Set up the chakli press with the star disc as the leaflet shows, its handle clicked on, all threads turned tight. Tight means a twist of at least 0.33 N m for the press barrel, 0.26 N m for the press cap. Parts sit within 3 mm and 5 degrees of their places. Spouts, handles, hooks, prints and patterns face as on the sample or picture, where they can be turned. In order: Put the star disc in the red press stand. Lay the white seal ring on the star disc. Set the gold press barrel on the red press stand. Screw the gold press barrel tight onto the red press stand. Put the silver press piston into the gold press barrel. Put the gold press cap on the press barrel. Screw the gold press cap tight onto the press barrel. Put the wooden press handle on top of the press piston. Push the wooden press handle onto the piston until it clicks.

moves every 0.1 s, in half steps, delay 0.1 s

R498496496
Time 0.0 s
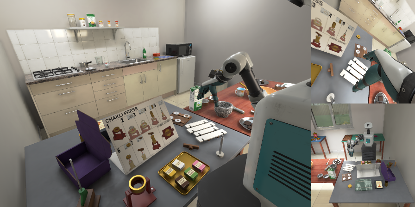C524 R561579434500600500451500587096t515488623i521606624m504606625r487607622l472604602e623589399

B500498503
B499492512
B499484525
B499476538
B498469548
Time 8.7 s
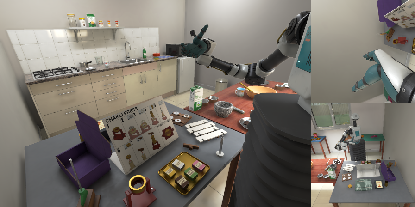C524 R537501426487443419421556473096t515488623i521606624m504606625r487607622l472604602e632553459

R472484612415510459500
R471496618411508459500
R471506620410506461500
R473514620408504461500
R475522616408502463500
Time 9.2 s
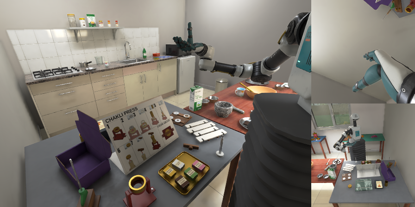C524 R529497456456413477437548439096t515488623i521606624m504606625r487607622l472604602e640551460

R476528608404498467500
R476532598400494470500
R475532584396488474500
R474532568397482478500
R471532550393478484500
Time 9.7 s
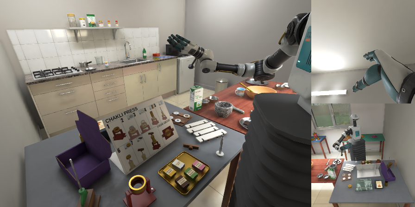C524 R523506485433437539448502414096t515488623i521606624m504606625r487607622l472604602e643549460

R468530532393474486500
R465526512393468488500
R464522494395464490500
R463518478395460492500
R462516464399458490500
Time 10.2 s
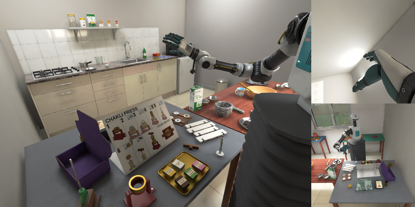C524 R516515494417488555463440430096t515488623i521606624m504606625r487607622l472604602e638551460

R461514450403454488500
R464510440409452483500
R470508430415452477500
R476510423422450468500
R484512425434452462500
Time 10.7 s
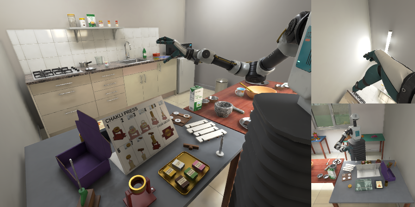C524 R505522480405531506468406491096t515488623i521606624m504606625r487607622l472604602e632551460

R496512434452458459500
R507516448468464458500
R514518459482468459500
R520518471490472461500
R527520478498474462500
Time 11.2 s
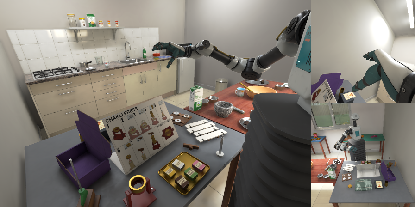C524 R505527464426554460438423510096t515488623i521606624m504606625r487607622l472604602e629547464

R533520486502478462500
R538518492504478464500
R542516498504480466500
R544512499506482468500
R548510503506482470500
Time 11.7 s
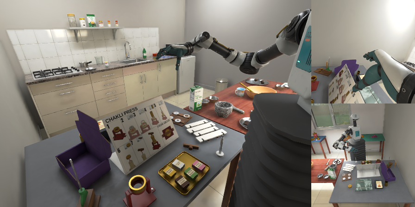C524 R514533461455573448416446496096t515488623i521606624m504606625r487607622l472604602e628540468

R548506503506482472500
R548504505506484472500
R548502503506484474500
R548500505505486476500
R546498505505486478500
